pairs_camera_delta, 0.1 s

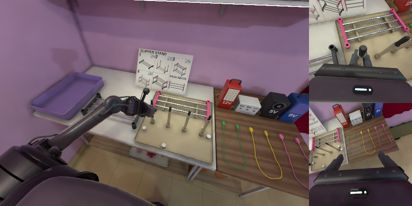R 469 162 288, 20 5 98, 89 42 -20, 110. L -5 36 723, 46 9 88, 77 45 -45, 15. Base. Head 26 45. Camera 663, 0 -70 -71

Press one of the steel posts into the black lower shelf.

R: position x=+0 y=+0 z=+0 | L: position x=-7 y=-31 z=-25 rotation rx=+0.0 ry=-0.4 rz=-0.3 grip=-15 | base forward=+0 left=+0 turn_left=+0.0
